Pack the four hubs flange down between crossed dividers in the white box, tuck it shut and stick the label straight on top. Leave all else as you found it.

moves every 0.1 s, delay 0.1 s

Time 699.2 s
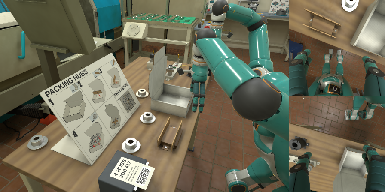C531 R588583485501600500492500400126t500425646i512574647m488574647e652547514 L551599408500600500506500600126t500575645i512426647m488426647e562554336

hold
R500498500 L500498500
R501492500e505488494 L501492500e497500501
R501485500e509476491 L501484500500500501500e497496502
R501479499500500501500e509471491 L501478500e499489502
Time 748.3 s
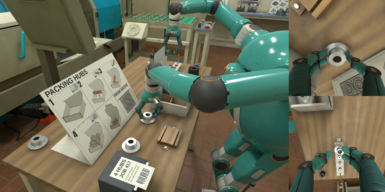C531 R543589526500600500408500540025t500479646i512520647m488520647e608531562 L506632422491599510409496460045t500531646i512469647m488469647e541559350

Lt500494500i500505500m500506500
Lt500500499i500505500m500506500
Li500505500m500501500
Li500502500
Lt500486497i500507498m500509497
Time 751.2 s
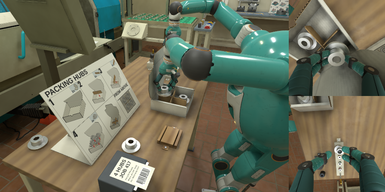C531 R543589526500600500408500540025t500479646i512520647m488520647e608531562 L526612452491599511409497459034t500526645i512476646m488474647e539547372

hold
hold
hold
L498505496
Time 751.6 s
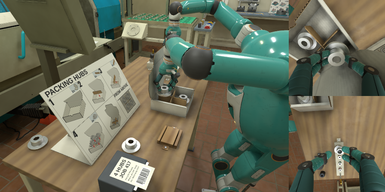C531 R543589526500600500408500540025t500479646i512520647m488520647e608531562 L526612452492599511409497459034t500526645i512476646m488474647e539547372

L497511492
L497512493
L498509497
L499507499
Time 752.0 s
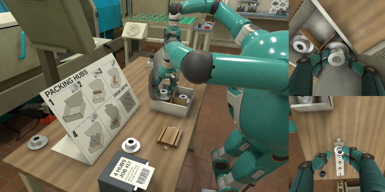C531 R543589526500600500408500540025t500479646i512520647m488520647e608531562 L525617450492599511409497459034t500526645i512476646m488474647e538549370

L500506499
L500509499
L500512500
L501514501
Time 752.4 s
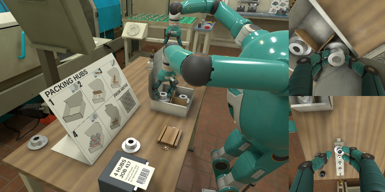C531 R543589526500600500408500540025t500479646i512520647m488520647e608531562 L525621449492599511409497459034t500526645i512476646m488474647e538552370

L501514502
L501513501
L500512501
L500511501
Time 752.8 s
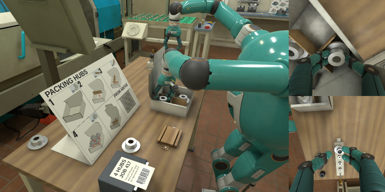C531 R543589526500600500408500540025t500479646i512520647m488520647e608531562 L525627450491599511409497459034t500526645i512476646m488474647e538555371

L501511500
hold
hold
L500500499
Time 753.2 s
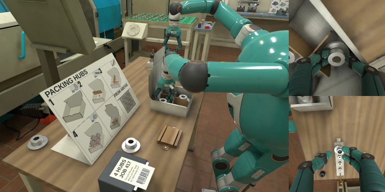C531 R543589526500600500408500540025t500479646i512520647m488520647e608531562 L525630450492599511409497460034t500526645i512476646m488474646e538557371

hold
hold
hold
Lt500485496i500511497m500513497
Lt500501500i500501500m500501500
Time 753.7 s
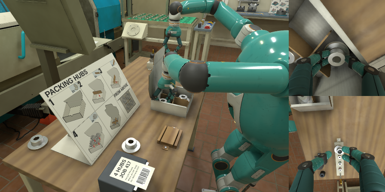C531 R543589526500600500408500540025t500479646i512520647m488520647e608531562 L525630450491599511409497460034t500527645i512476646m488474647e538557371

Lt500501500i500499500m500499500
Lt500502500i500498500m500497500
Lt500502500i500497500m500497500
hold
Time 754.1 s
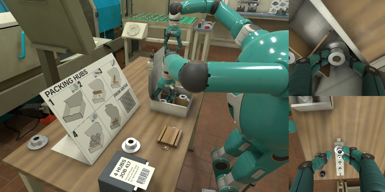C531 R543589526500600500408500540025t500479646i512520647m488520647e608531562 L525630450491599511409497459040t500530645i512472647m488471647e538557371

hold
hold
L499493500t500502500
L500479500
L500470498500498500500t500508500i500492500m500493500
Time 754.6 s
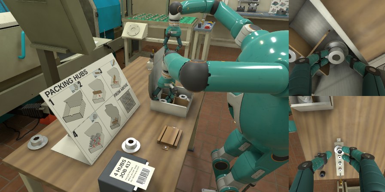C531 R543589526500600500408500540025t500479646i512520647m488520647e608531562 L525626450491599511409497459043t500531645i512472647m488470647e538555371

L498468494500495500500t500509500i500490500m500491500
L493475485501492500500i500491500
L486487473502489501500
L484498465503489501500
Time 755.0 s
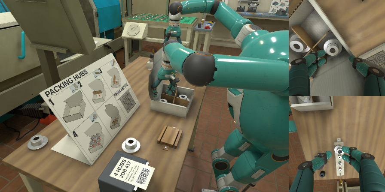C531 R543589526500600500408500540025t500479646i512520647m488520647e608531562 L522616443489599511414496449060t500540645i512462647m488462647e539549363

L483503463503490500500
L482504461502490500500e509499466
L481505458502490500500
L480505453502490500500
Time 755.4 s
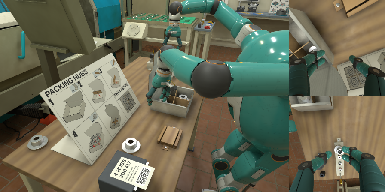C531 R543589526500600500408500540025t500479646i512520647m488520647e609530562 L513617426487598514423498436061t500540645i512462647m488462647e543549347

L478505448502489500500
L475502444502487500500
L474499443503486500500
L471496445503485500500
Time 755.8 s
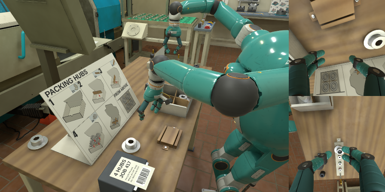C531 R543589526500600500408500540025t500479646i512520647m488520647e608531562 L503618401484598515437501422061t500540645i512462647m488462647e551550330

L469494447503484499500e515496479
L469497453503482498500e509497488
L472503465503482497500
L480506478502486498500
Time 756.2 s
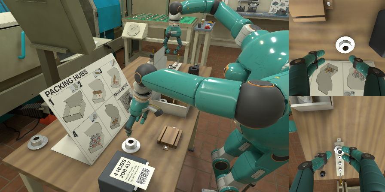C531 R543589526500600500408500540025t500479646i512520647m488520647e608531562 L490617381484597515460507409061t500540645i512462647m488462647e555550324

L491504491
L498500499500498500500
hold
hold
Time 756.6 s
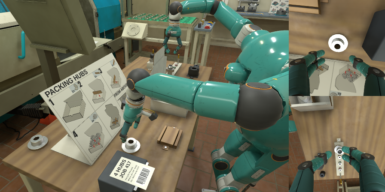C531 R543589526500600500408500540025t500479646i512520647m488520647e608531562 L487618379483598515466508406061t500540645i512462647m488462647e555551324

hold
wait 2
L503511500
L505521501
L505523500
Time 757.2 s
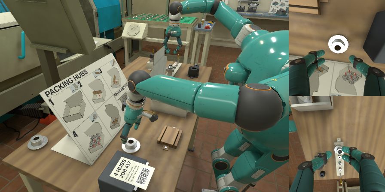C531 R543589526500600500408500540025t500479646i512520647m488520647e608531562 L488623379483598514465508406061t500540645i512462647m488462647e555552324

L503519500500501501500
L501519500
L500516500
L500510500
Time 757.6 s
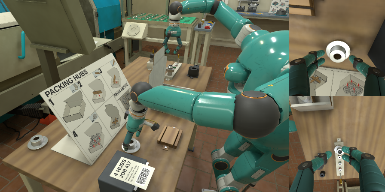C531 R543589526500600500408500540025t500479646i512520647m488520647e608531562 L489631379483597515465508407061t500540645i512462647m488462647e555556324

hold
hold
Lt500496500i500504500m500504500
Lt500495500i500505500m500505500
Lt500495500i500505500m500505500
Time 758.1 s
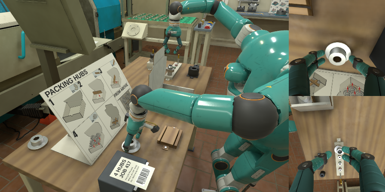C531 R543589526500600500408500540025t500479646i512520647m488520647e608531562 L489632379483597515465508407056t500537645i512464647m488464647e555556324

Lt500495500i500505500m500506500
Lt500495500i500505500m500506500
Lt500495500i500505500m500506500
Lt500495500i500505500m500506500
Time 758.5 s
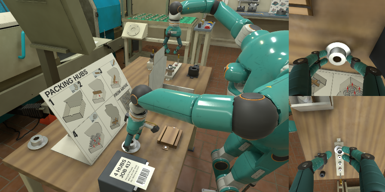C531 R543589526500600500408500540025t500479646i512520647m488520647e608531562 L489632379483597515465508407044t500532646i512470647m488471647e555556324

Lt500498500i500505500m500506500
Lt500501500i500505500m500506500
Li500505500m500501499
Li500505500
Lt500499500i500501500m500502499
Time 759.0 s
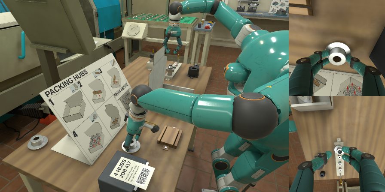C531 R543589526500600500408500540025t500479646i512520647m488520647e608531562 L489632379483597515465508407039t500532646i512476647m488475647e555556324

Lt500487497i500508498m500511498
Lt500476492i500516494m500519494
Lt500469487i500523491m500524491
Lt500470488
Lt500476492i500518494m500520494
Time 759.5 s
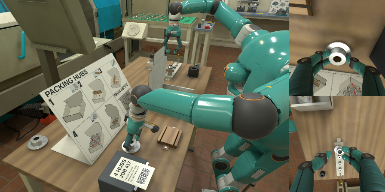C531 R543589526500600500408500540025t500479646i512520647m488520647e608531562 L489632379483597515465508407035t500529645i512477646m488477646e555556324

Lt500479494i500516495m500517495
hold
L500497500
L502485501501501500500
L507472505502504500500
L521468517502509500500
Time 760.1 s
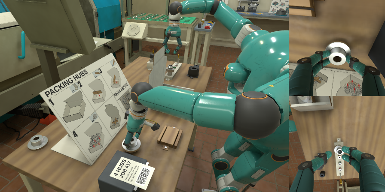C531 R543589526500600500408500540025t500479646i512520647m488520647e608531562 L490625380483597516462509408035t500529645i512477646m488477646e556554323

L535472530503512500500t500476492i500518494m500519494
L541479539503512500500t500473490i500520493m500522492
L540485543502511500500t500470488i500522492m500524491e497490505
L537489547501511500500e491492512
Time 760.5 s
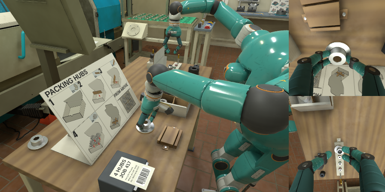C531 R543589526500600500408500540025t500479646i512520647m488520647e608531562 L507616396486596523447512416034t500529645i512477646m488477646e557549322

L534490550501510500500e486495519
L529490552501510501500
L526490555501510500500
L521491557500510500500
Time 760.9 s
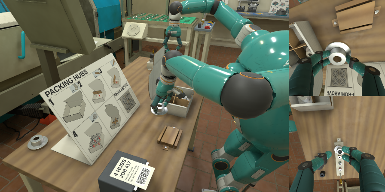C531 R543589526500600500408500540025t500479646i512520647m488520647e608531562 L521611419489596526434512426034t500529645i512477646m488477646e549547334

L516492558500510500500
L513492558500510500500e481497550
L511493556500510501500e485495551
L509495550500509501500
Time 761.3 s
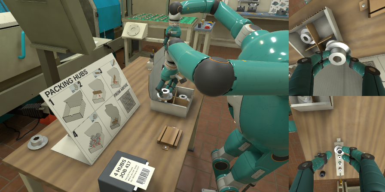C531 R543589526500600500408500540025t500479646i512520647m488520647e608531562 L527608445492596527423511437034t500529645i512477646m488477646e541546356

L507498544499508500500
L507499542499509500500
L509503538498510501500
L510509533497511501500
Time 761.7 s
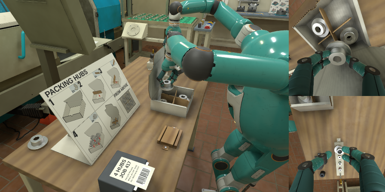C531 R543589526500600500408500540025t500479646i512520647m488520647e608531562 L531608464496597525415510448034t500529645i512477646m488477646e538547375

L509514526497512500500
L505510515498508500500
hold
hold
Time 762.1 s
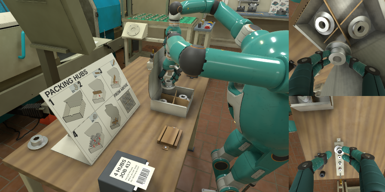C531 R543589526500600500408500540025t500479646i512520647m488520647e608531562 L533612471499598522410508458034t500529645i512477646m488477646e539550384

hold
hold
hold
hold
L504506499
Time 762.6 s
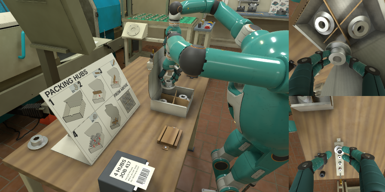C531 R543589526500600500408500540025t500479646i512520647m488520647e608531562 L533612471498597522410508458034t500529645i512477646m488477646e539550384

L507512499
L505512500
L502509500
L501507501
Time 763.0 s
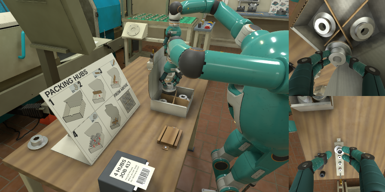C531 R543589526500600500408500540025t500479646i512520647m488520647e608531562 L535617471498597522410508458034t500529645i512477646m488477646e539552384

L501507501
L500509500
L500512499
L499514497
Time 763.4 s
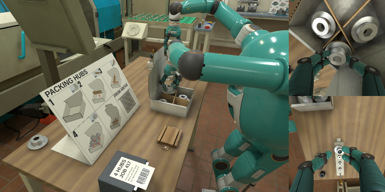C531 R543589526500600500408500540025t500479646i512520647m488520647e608531562 L535622471499597522410508458034t500529645i512477646m488477646e539555384

L499514495
L499512496
L499512497
L500511499
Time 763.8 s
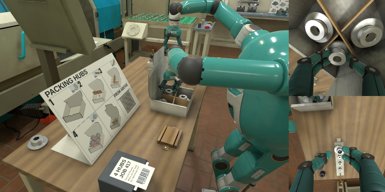C531 R543589526500600500408500540025t500479646i512520647m488520647e608531562 L535628469498597522410508458034t500529645i512477646m488477646e538558383

L500509500
L500505500
hold
hold
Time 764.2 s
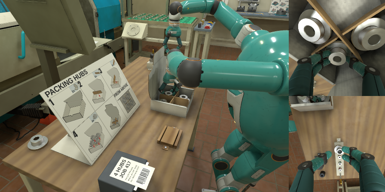C531 R543589526500600500408500540025t500479646i512520647m488520647e608531562 L535630470498597522410508458034t500529645i512477646m488477646e538559383

L501501500t500478492i500517494m500519493
Lt500492498i500506498m500507498
Lt500501500i500499500m500499500
Lt500502500i500498500m500498500
Lt500502500i500497500m500497500
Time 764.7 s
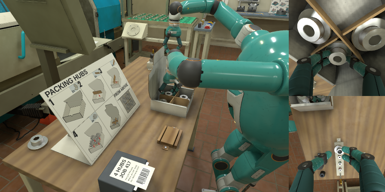C531 R543589526500600500408500540025t500479646i512520647m488520647e608531562 L535630470499597522410508458039t500531645i512475646m488476647e538560383

Lt500502500i500497500
hold
Li500498500m500499500
L500497499i500498500
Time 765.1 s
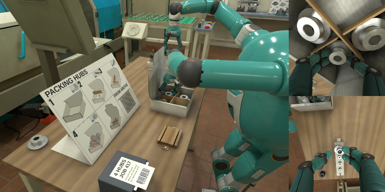C531 R543589526500600500408500540025t500479646i512520647m488520647e608531562 L535630470498597522410508458042t500533645i512473646m488474647e538560383

L500486499
L500473499t500504500i500493500m500494500
L500468497499498497500t500508500i500489500m500488500
L500469493498494494500t500506500
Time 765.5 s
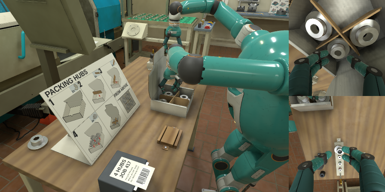C531 R543589526500600500408500540025t500479646i512520647m488520647e608531562 L535621469500598522410509457051t500536645i512467647m488469647e538554382

L499474483497491491500
L499479472497489489500
L498483460496488489500m500498500
L497485451496488490500
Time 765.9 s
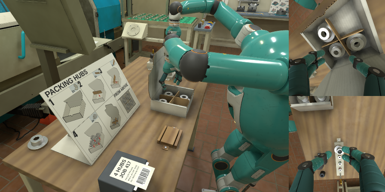C531 R543589526500600500408500540025t500479646i512520647m488520647e608531562 L535611457511598518421519442060t500540645i512462646m488462647e538550373

L496488444496489491500
L494490440496489492500e509492451
L492492440496490493500e512492452
L490494438495490494500
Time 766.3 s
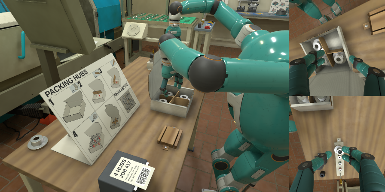C531 R543589526500600500408500540025t500479646i512520647m488520647e608531562 L532606431520597515434525429061t500540645i512462646m488461647e542547351

L490496438495491495500
L489495440496492496500
L488497439496492496500
L488498438496491496500
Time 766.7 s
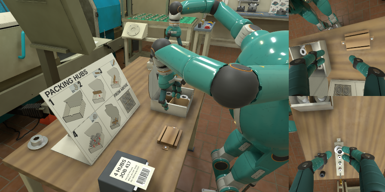C531 R543589526500600500408500540025t500479646i512520647m488520647e608531562 L527604403524596512446524419061t500540645i512462646m488461647e551546332

L488499439497491497500
L487500440497492498500
L488500440496492498500
L488500439496491499500
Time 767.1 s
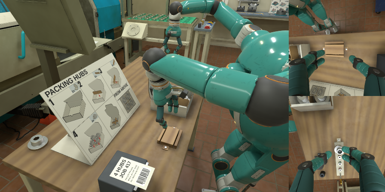C531 R543589526500600500408500540025t500479646i512520647m488520647e608531562 L522604376526596511459522412061t500540645i512462646m488461647e561545319

L488501438496491499500e521494482
L488502438496492500500
L489502439497491500500
L491504439497491500500
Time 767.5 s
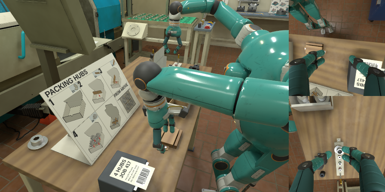C531 R543589526500600500408500540025t500479646i512520647m488520647e608531562 L517604348526596511472518406061t500540645i512462646m488461647e569544311

L492503438496490501500
L493504438496490502500
L495504438497490503500
L497505438497489503500
